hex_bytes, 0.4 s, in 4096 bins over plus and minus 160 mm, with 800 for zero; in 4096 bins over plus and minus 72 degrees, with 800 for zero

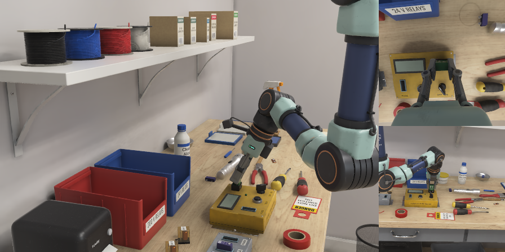R 134 432 1086, -39 91 15, 37 0 93, 25. Base. Camera 517, 0 26 97, 100 0 0

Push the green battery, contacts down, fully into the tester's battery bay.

7B97F887F8037EF801FFF800800800
